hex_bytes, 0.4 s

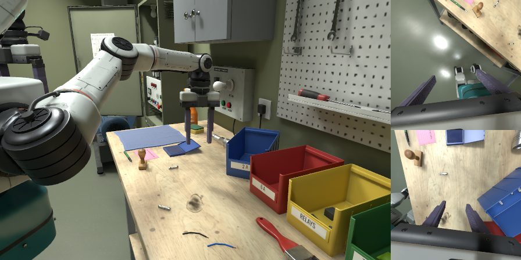R 9 297 848, -3 100 -6, 97 4 22, 63. L -485 147 734, 0 100 0, 93 0 -37, 128. Camera 442, 0 29 96, 100 1 0

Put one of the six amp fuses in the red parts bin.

A3B66E9B88277F16D98FC8047FF802800800800000
